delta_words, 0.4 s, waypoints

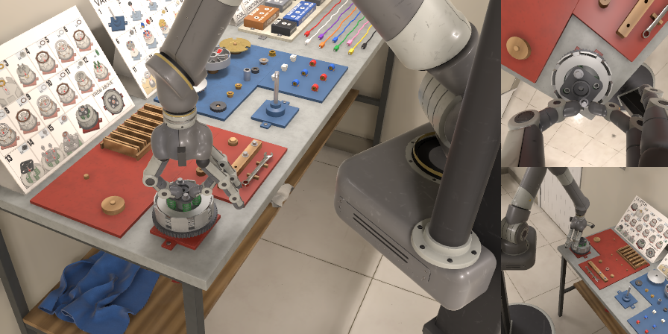R -122 753 877, 0 100 0, 100 0 10, 12, tips 0 -19 159, 30 102 173, 0 16 161, -30 102 173. Base. Camera 862, 0 61 79, 100 -1 0

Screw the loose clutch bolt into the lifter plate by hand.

R up 1 away 1 ccw 16 open 1t500500499i500522485m500500499r500521486 B500500500
